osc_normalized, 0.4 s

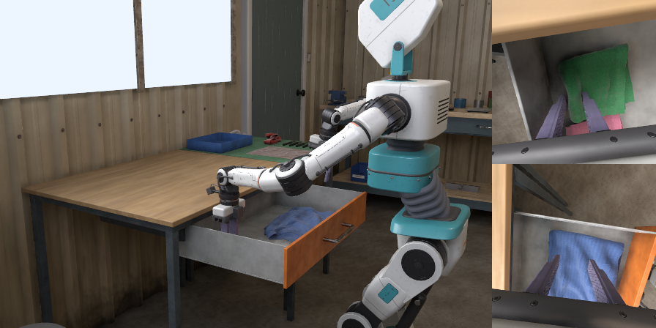R 437 -220 814, 18 -1 -98, -98 -1 -18, 60. L 513 336 666, 0 -1 -100, 0 -100 1, 34. Base. Camera -344 1608 1303, 52 -83 -22, -85 -53 0

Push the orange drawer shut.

[0.000, 0.000, 0.000, 0.000, 0.000, 0.000, 0.07, -0.002, 0.020, 0.089, 0.102, -0.004, 0.000, 0.47, 0.000, 0.000, 0.000]
